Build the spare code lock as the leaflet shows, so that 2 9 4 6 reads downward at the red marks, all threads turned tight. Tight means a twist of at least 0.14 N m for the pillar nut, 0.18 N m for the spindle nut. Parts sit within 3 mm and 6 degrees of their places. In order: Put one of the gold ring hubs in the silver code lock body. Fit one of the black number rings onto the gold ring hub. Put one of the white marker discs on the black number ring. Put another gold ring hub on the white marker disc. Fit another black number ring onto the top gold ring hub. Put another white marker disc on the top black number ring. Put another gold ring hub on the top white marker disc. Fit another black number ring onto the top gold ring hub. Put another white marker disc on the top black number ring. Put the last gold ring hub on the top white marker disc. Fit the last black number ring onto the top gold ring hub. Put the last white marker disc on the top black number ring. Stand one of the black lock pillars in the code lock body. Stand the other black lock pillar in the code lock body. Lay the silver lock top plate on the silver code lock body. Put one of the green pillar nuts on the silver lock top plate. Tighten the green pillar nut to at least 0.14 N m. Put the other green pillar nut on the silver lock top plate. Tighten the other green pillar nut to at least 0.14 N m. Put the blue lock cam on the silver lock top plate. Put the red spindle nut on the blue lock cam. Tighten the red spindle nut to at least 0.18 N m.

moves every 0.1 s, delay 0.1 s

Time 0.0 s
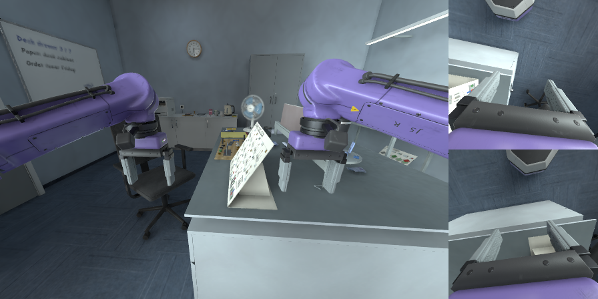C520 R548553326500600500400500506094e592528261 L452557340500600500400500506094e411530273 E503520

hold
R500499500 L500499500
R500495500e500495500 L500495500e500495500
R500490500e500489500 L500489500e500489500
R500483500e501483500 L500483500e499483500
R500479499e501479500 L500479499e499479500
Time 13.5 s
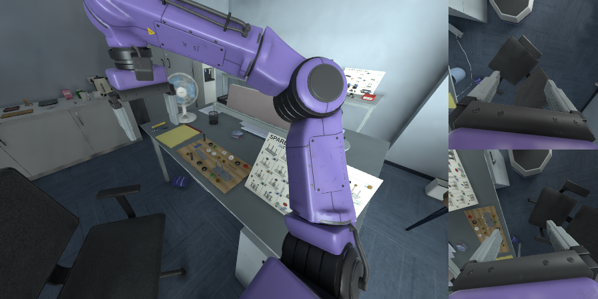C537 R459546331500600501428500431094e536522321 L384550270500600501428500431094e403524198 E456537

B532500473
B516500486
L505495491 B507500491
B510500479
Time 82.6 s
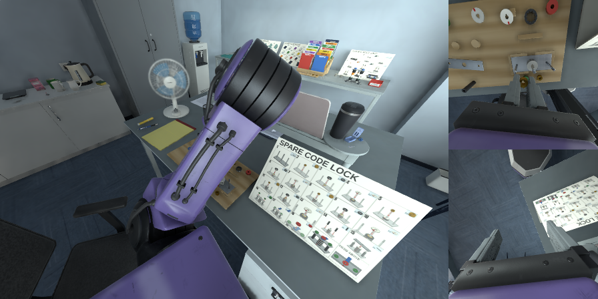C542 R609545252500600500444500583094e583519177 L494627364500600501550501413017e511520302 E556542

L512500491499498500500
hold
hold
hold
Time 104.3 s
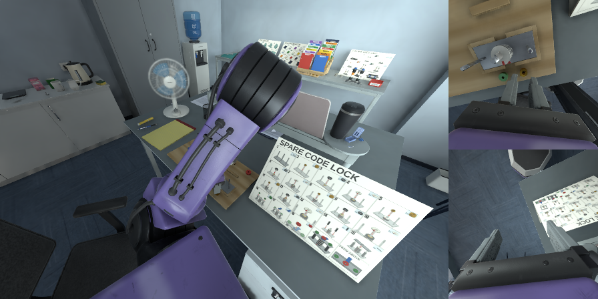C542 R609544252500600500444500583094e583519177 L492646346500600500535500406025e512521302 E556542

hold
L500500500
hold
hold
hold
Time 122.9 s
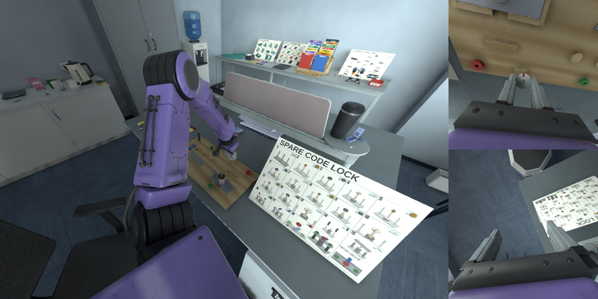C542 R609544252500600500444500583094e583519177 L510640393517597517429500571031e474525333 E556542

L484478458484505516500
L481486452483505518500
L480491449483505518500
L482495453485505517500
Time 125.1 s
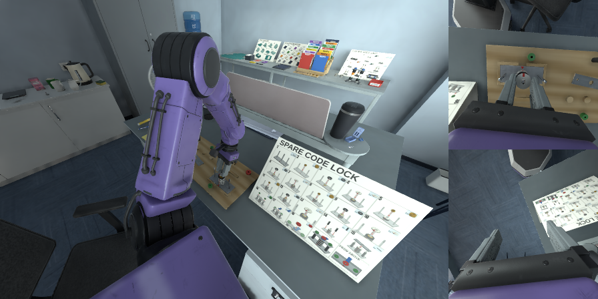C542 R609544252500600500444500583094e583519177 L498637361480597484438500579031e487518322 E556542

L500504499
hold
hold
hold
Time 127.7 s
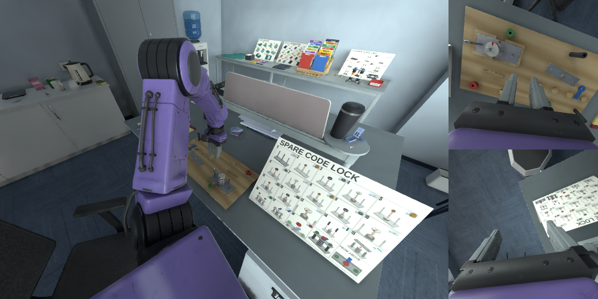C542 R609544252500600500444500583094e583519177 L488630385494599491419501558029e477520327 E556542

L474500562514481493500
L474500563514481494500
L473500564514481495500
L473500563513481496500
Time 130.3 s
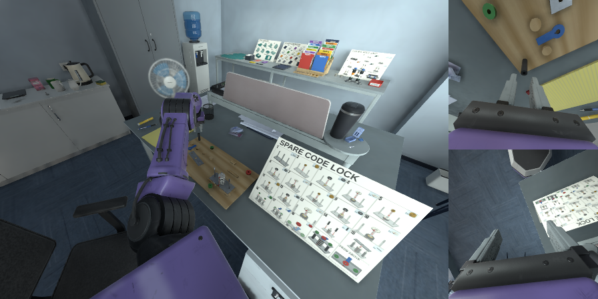C542 R609544252500600500444500583094e583519177 L461638446499597526400500494029e468558353 E556542

L500530499
L500517500
L501508499
hold
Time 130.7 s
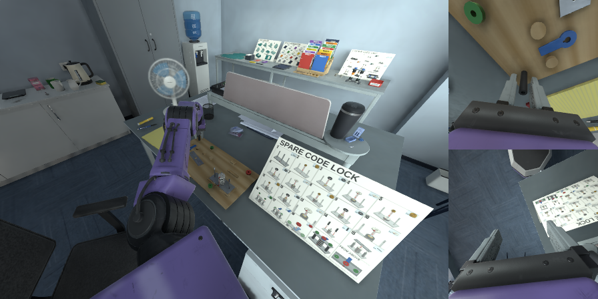C542 R609544252500600500444500583094e583519177 L461650446498597525400500494029e468565354 E556542

hold
hold
L499500500500500500471
hold
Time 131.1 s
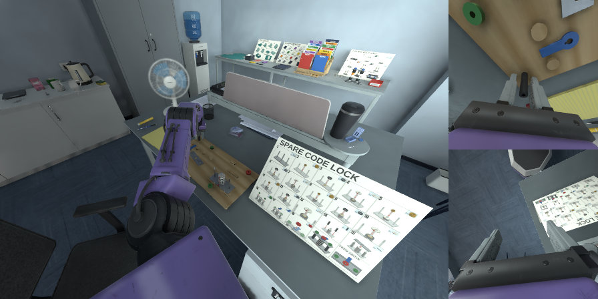C542 R609544252500600500444500583094e583519177 L462650446499597526400500494029e468565354 E556542

hold
hold
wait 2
L500476500
L501453498500503500500
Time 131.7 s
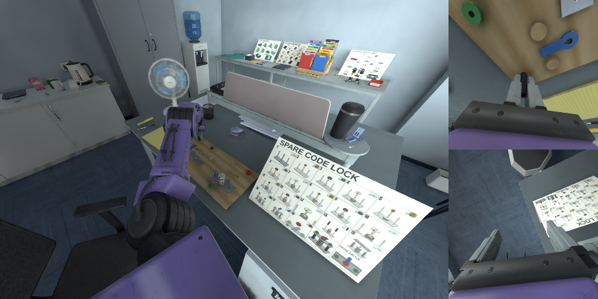C542 R609544252500600500444500583094e583519177 L461650446499597526400500494014e468564354 E556542

L507439488500516500500
L512444473500531500500
L518458458500542500500
L522473446499546500500
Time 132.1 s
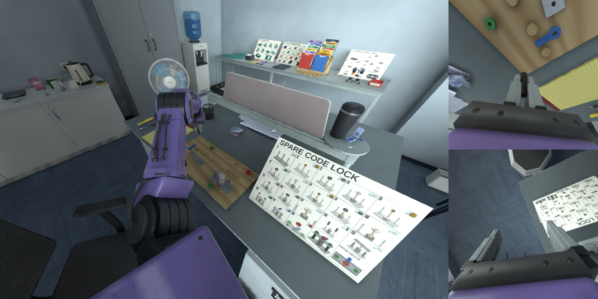C542 R609545252500600500444500583094e583519177 L463633442503596526401500512014e465549349 E556542

L524486438499546501500e483454467
L526493435499546501500e494460468
L526497434499546501500e504465471
L526499434499546500500e508470473
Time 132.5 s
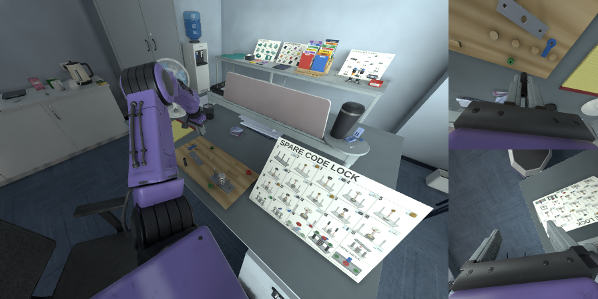C542 R609544252500600500444500583094e584519177 L472625422516596521423499564014e459531337 E556542

L525500434499546500500e512474475
L524500434499546500500e516477475
L524500434499546500500e520479475
L523500435499546500500e524481476
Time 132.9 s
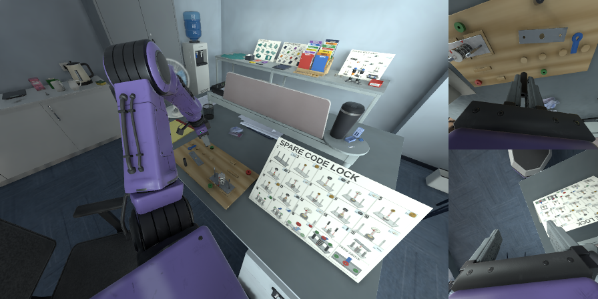C542 R609544252500600500444500583094e583519177 L481625398524597509470499595014e463520327 E556542

L521500441499541500500e524484478
L517500449499535500500e523488481
L513500461498527500500e520492485
L509500472499520500500e517495489
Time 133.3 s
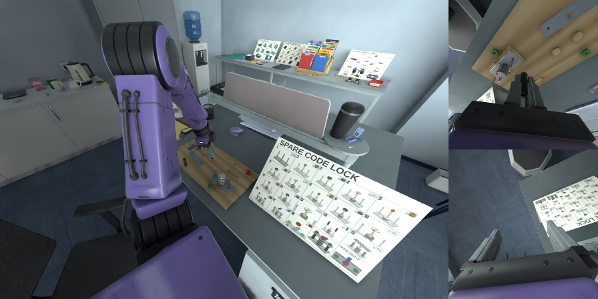C542 R609545252500600500444500583094e583519178 L488625377525597496521499598014e471514319 E556542

L506500484499512500500e511497494
Le505499497
hold
hold
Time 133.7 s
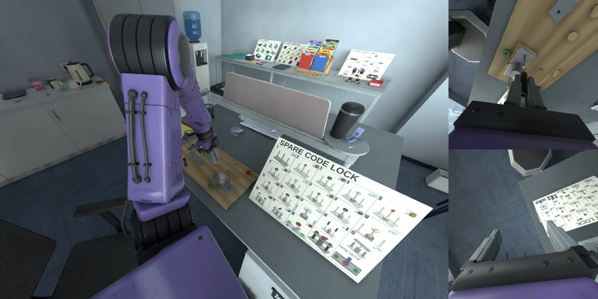C542 R609545252500600500444500583094e583519177 L491625369524597490539500592014e475512316 E556542

hold
hold
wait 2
L499512499e506504508
L499523499e510508515
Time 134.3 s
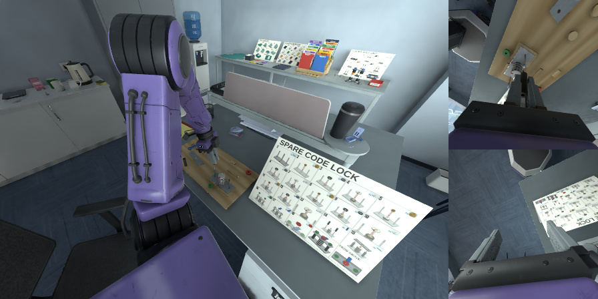C542 R609544252500600500444500583094e583519177 L491625369524597490539500592014e475512315 E556542

L499527499e509510517
L500521500e504508513
L500513500e500506508
L500508499e499503505
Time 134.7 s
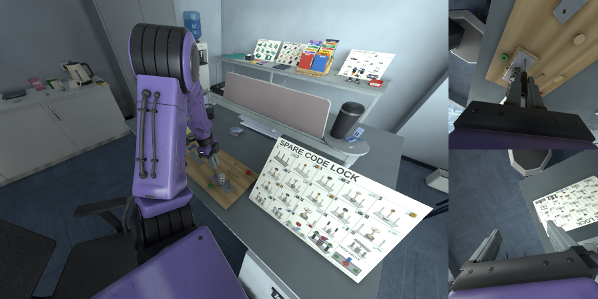C542 R609545252500600500444500583094e583519177 L491633369524597489539501592014e478516321 E556542

Le500502503
hold
hold
hold
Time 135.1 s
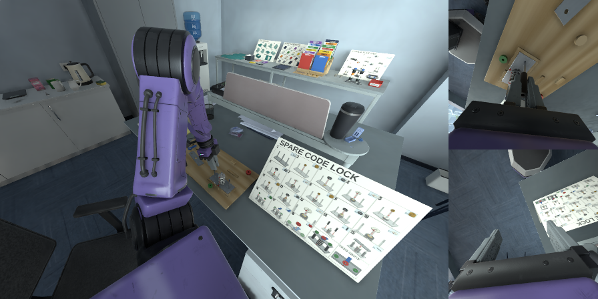C542 R609545252500600500444500583094e583519178 L491635369524597490539500592014e478516322 E556542

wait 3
L500500500
L500498500
L500499501
hold
L500501500
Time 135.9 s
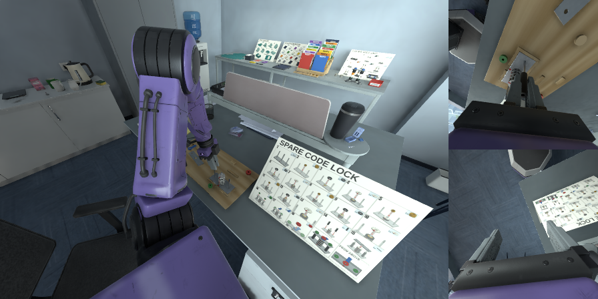C542 R609545252500600500444500583094e583519177 L491635369524597490539500592014e478516322 E556542

L500502500
hold
hold
hold
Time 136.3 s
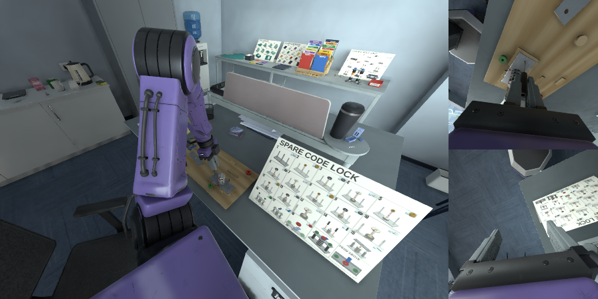C542 R609545252500600500444500583094e583519177 L491635369524597490539500592014e478517322 E556542

L499510500
L499519500
L500526500
L500526500
L500522500
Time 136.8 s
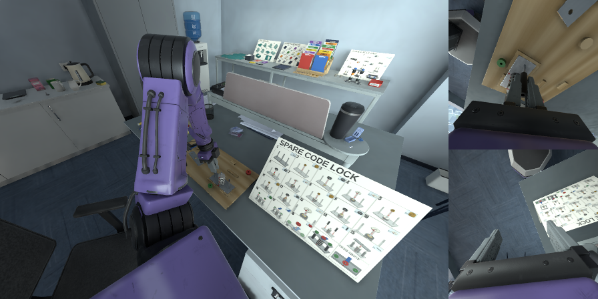C542 R609545252500600500444500583094e583519177 L491641369523597489539501592014e477519326 E556542

L500517500
L500512500
L500508500
L500505500
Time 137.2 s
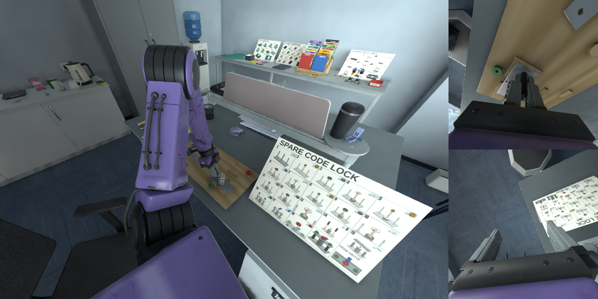C542 R609545252500600500444500583094e583519177 L491648369524597490539500592014e476523331 E556542

L500502500500500500510
L500500500500500500508
hold
hold
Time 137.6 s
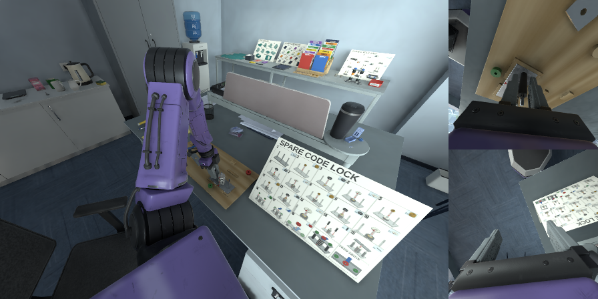C542 R609545252500600500444500583094e583519177 L491649369524597490539500592022e476524332 E556542

hold
hold
L500476500e506487483
L498455501500500500507e507476469
L488447506500499500500e505476467
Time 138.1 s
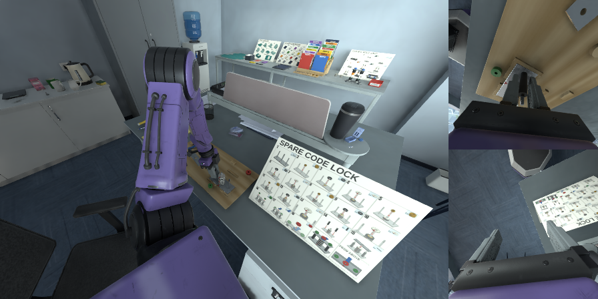C542 R609544252500600500444500583094e583519177 L491648369524597490539500592022e476523330 E556542

L475458511500498500500e505486480
L462476519501497502500e503497495
L454490525502497505500e501503506
L449499527503497509500e500508512
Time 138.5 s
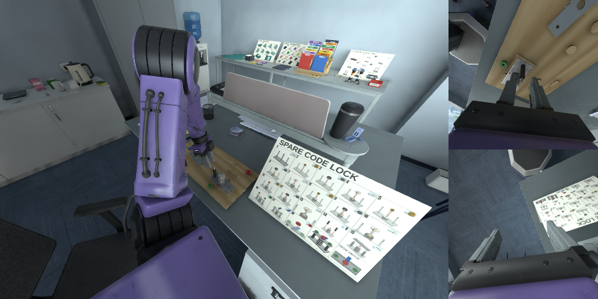C542 R609544252500600500444500583094e583519178 L483631373523597491537500593029e478516322 E556542

L448500526503498511500e501510513
L448501525504497512500e502511514
L449502525504497512500e501512516
L455508522504497511500e501513517
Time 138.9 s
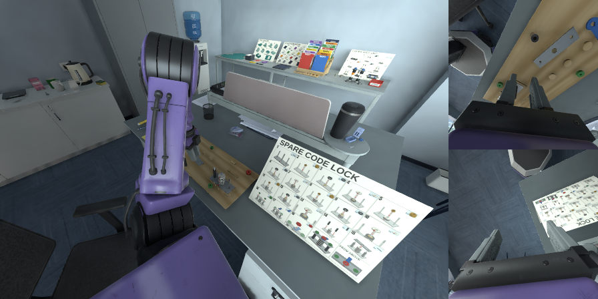C542 R609544252500600500444500583094e583519177 L465631382512599495534500594029e478519326 E556542

L463512518503498509500e500514517
L476516512502499506500e499513514
L486515506502499503500e498511511
L495510502e498506506
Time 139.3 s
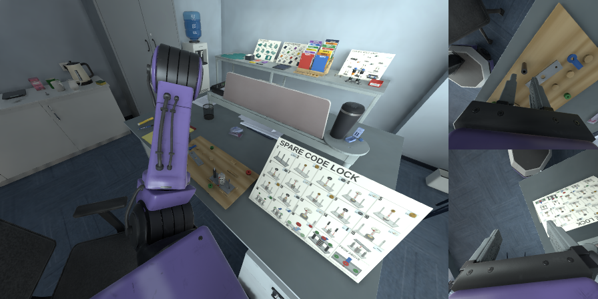C542 R609545252500600500444500583094e584519177 L451635389501600499531501595029e478525332 E556542

hold
L500501500
hold
L500500500
L500502500
